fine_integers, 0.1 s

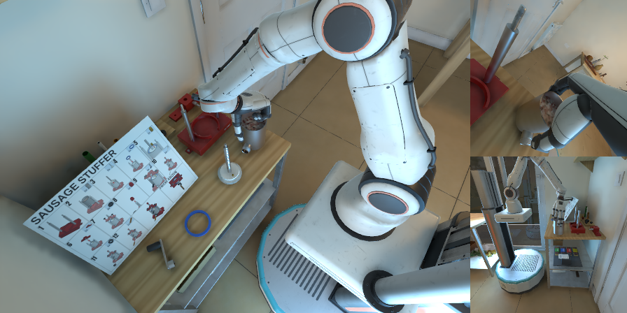R 511 -94 868, -18 -3 -98, 6 -100 2, 115, tips 21 -2 176, 33 134 178, 9 135 178, -14 58 94, -30 55 85. Base. Camera 157 374 1614, 36 -37 -86, -77 -63 -5
51076,-9431,86756,31001,962,-2819,11513,2127,-188,17617,3344,13437,17802,887,13471,17770,-1420,5752,9370,-3018,5550,8485,0,0,0

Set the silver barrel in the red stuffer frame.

51226,-9460,86808,31009,1133,-3943,11522,2132,-237,17628,3344,13510,17806,888,13482,17773,-1426,5759,9394,-2973,5552,8481,-18,3,-2
